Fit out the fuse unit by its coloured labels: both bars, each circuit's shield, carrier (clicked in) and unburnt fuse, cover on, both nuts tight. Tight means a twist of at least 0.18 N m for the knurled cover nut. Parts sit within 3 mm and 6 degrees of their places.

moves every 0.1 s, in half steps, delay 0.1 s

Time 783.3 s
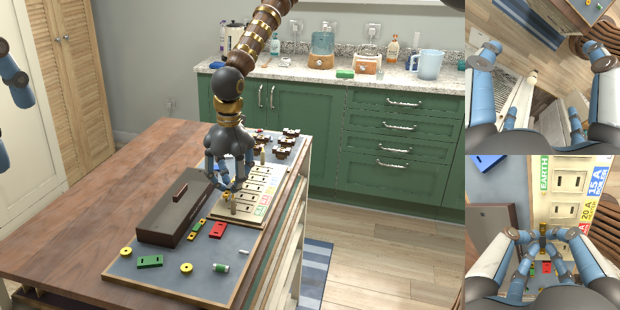C528 R498649491500600501545500411023t500480678i522500678m500522678r479500678e556515550 L429539338500600500548500588195t500610679i610500679m500390679r390500679e482478427

R501510498
R502508497
R503504499
R503500499
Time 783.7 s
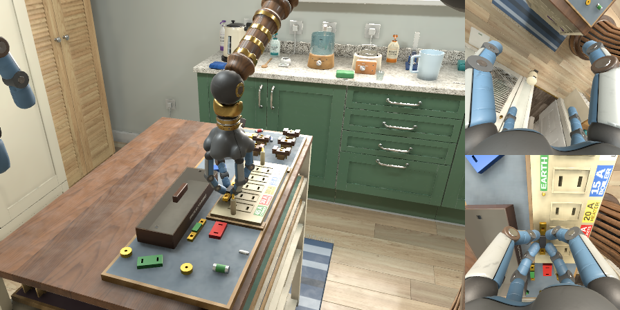C528 R498651490500600500545500411023t500480678i521500678m500522678r479500679e556517549 L429539339500600500548500588195t500610679i610500679m500390679r390500679e482478427

hold
hold
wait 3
R503504499
R503508499
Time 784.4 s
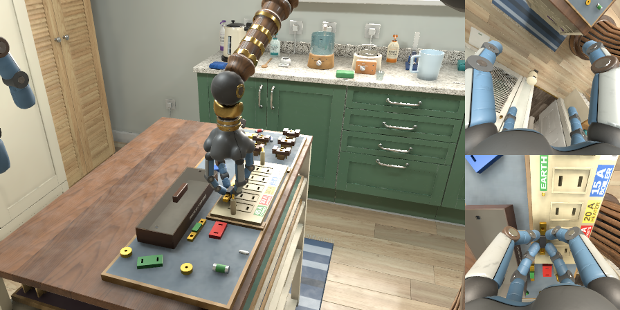C528 R498651490500600500545500411023t500480678i521500678m500522678r479500679e556517549 L429539339500600500548500588195t500610679i610500679m500390679r390500679e482478427

hold
hold
hold
R501500498t500501500i498498499m499498499r503502499
Rt500499500i499500500m500499500r501500500
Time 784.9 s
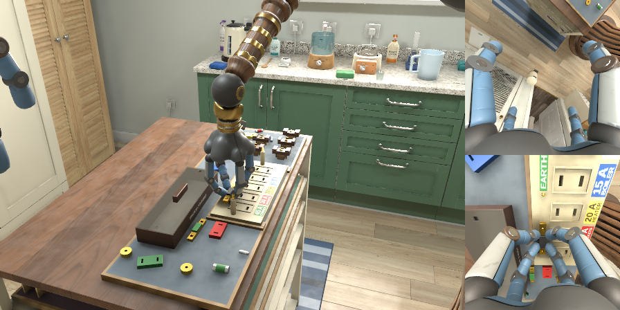C528 R498653490500600500545500411023t500480678i521500678m500522678r479500679e556518549 L429539339500600500548500588195t500610679i610500679m500390679r390500679e482478427

Ri501500500m500501500r499500500
Rt500499500i502500500m499502500r498500500
Rt500498500i502500500m499503500r497501500
Rt500497500i503500500m499503500r497501500
